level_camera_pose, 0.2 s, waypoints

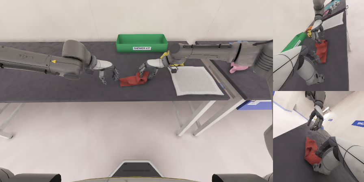R 59 453 525, -34 94 6, -93 -34 16, 30, tips 15 28 134, 25 74 136, 6 74 136, -12 75 132. L -149 409 435, 0 100 0, -74 0 -67, 40, tips 14 -23 134, 25 -79 135, 6 -79 135, -11 -79 132. Base. Head 0 49. Camera 482, 0 75 66, 100 0 0
R515613381466594506407466516030t500500500i500500500m500500500r500500500 L463602359500600500426500433040t500500500i500500500m500500500r500500500 B500500500 E500500

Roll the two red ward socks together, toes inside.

R515614381466594506407466516030m501500499 L463602359500600499426500433041r500499501
